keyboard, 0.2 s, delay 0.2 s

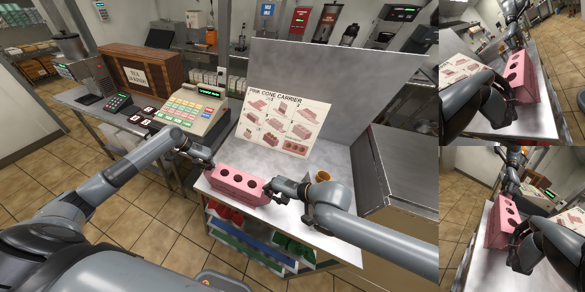R 200 566 276, -16 98 8, -61 -16 77, 0, tips 17 36 108, 24 50 109, 6 44 66, -13 41 59. L -56 564 407, 16 98 -8, -98 17 4, 0, tips 16 -36 107, 24 -50 108, 6 -45 63, -14 -43 56. Base. Camera 1530, 0 72 70, 100 0 0

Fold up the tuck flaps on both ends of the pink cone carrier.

R> a1 r1 w1 middle 0 1 -1
